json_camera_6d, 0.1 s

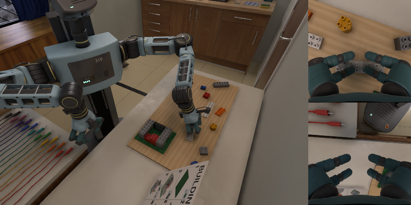R -259 137 692, 2 72 69, 46 -62 64, 32, tips 19 -24 109, 19 24 109, -19 24 109, -19 -24 109. L 206 127 820, 41 72 56, -24 68 -70, 18, tips 19 17 109, 19 -17 109, -19 -17 109, -19 17 109. Base. Camera 1451, -2 -72 -69
{"right": {"position": [-0.259, 0.137, 0.692], "rotation": [-0.889, -0.307, 0.340, 0.458, -0.622, 0.635], "gripper": 0.032, "thumb": [0.019, -0.024, 0.109], "index": [0.019, 0.024, 0.109], "middle": [-0.019, 0.024, 0.109], "ring": [-0.019, -0.024, 0.109]}, "left": {"position": [0.206, 0.127, 0.820], "rotation": [0.880, -0.155, -0.450, -0.237, 0.676, -0.697], "gripper": 0.018, "thumb": [0.019, 0.017, 0.109], "index": [0.019, -0.017, 0.109], "middle": [-0.019, -0.017, 0.109], "ring": [-0.019, 0.017, 0.109]}, "base": [0.000, 0.000, 0.000]}

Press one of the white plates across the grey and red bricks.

{"right": {"position": [-0.259, 0.137, 0.692], "rotation": [-0.889, -0.307, 0.340, 0.458, -0.622, 0.636], "gripper": 0.032, "thumb": [0.019, -0.024, 0.109], "index": [0.019, 0.024, 0.109], "middle": [-0.019, 0.024, 0.109], "ring": [-0.019, -0.024, 0.109]}, "left": {"position": [0.217, 0.110, 0.829], "rotation": [0.955, -0.212, -0.206, -0.003, 0.690, -0.724], "gripper": 0.032, "thumb": [0.019, 0.024, 0.109], "index": [0.019, -0.024, 0.109], "middle": [-0.019, -0.024, 0.109], "ring": [-0.019, 0.024, 0.109]}, "base": [0.000, 0.000, 0.000]}
